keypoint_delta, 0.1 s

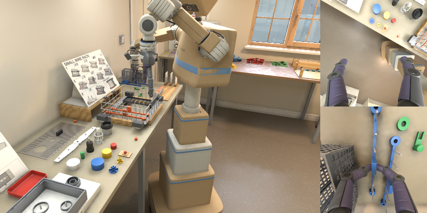R -197 680 1963, 0 100 0, -30 0 -95, 6, tips 0 -11 145, 0 11 146. L -39 328 864, 0 100 0, -22 0 98, 126, tips 0 75 146, 0 -74 147. Base. Camera 725, 1 43 90, 100 -3 0

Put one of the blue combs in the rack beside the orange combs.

R500498500498499494501499505t500524485i500464476 L500500500 B500500500
